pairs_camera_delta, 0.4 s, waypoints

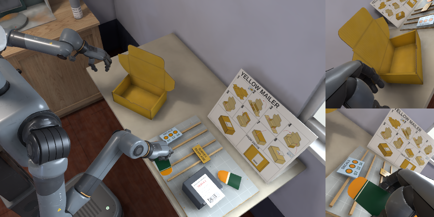R -15 201 1178, 1 58 81, 92 -31 22, 39, tips 16 17 123, 26 76 124, 6 69 123, -14 43 56. L -308 -200 1401, 1 58 81, -99 14 -9, 36, tips 16 -20 123, 26 -73 124, 6 -73 124, -15 -73 121. Base. Camera 2019, 0 -59 -81

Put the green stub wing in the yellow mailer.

R: position x=+9 y=-135 z=+50 rotation rx=-0.1 ry=-8.2 rz=-11.1 grip=-15 thumb thumb_x=+2 thumb_y=+15 thumb_z=-2 index index_x=-1 index_y=-9 index_z=-1 middle middle_x=+0 middle_y=-4 middle_z=-1 ring ring_x=+0 ring_y=+0 ring_z=+0 | L: grip=-1 thumb thumb_x=+0 thumb_y=+0 thumb_z=+0 index index_x=+0 index_y=+0 index_z=+0 middle middle_x=+0 middle_y=+0 middle_z=+0 ring ring_x=+0 ring_y=+0 ring_z=+0 | base forward=+0 left=+0 turn_left=+0.0
